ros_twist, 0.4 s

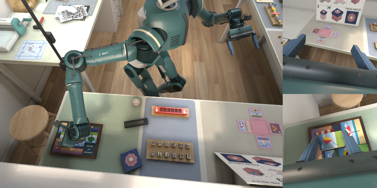R -88 -747 75, -62 -35 -70, -51 86 1, 58. L 446 131 254, 68 -65 -34, -73 -64 -22, 110. Base. Camera 389 -701 907, -31 40 -86, 81 58 -2

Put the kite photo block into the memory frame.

right_twist: {linear: {x: -0.007, y: 0.005, z: -0.021}, angular: {x: 0.03, y: -0.03, z: -0.02}}
right_gripper: {position: 0.051}
left_twist: {linear: {x: 0.000, y: 0.000, z: 0.000}, angular: {x: 0.00, y: 0.00, z: 0.00}}
left_gripper: {position: 0.110}
cmd_vel: {linear: {x: 0.000, y: 0.000}, angular: {z: 0.000}}
